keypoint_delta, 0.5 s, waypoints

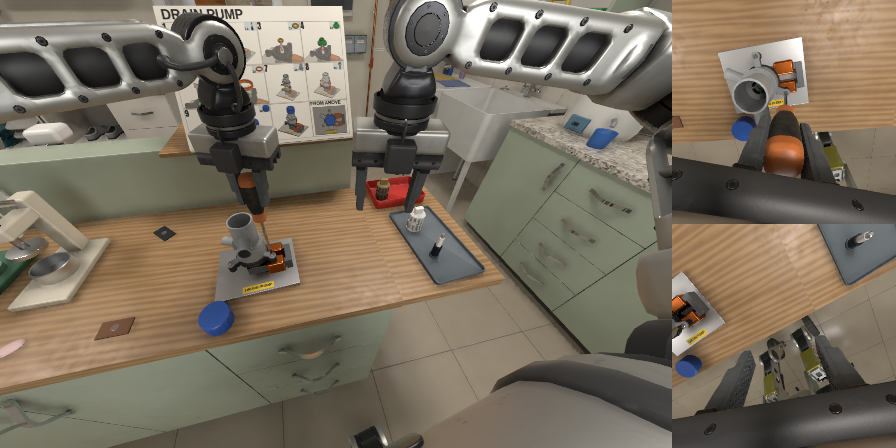R 77 221 279, 0 100 0, 100 0 -7, 66. L -147 243 319, -2 100 2, 99 3 -12, 29. Base. Head -20 44. Camera 473, 0 69 72, 100 0 0

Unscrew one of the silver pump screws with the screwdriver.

R500500500 L500504500466500515532502479 B500500500 E501500
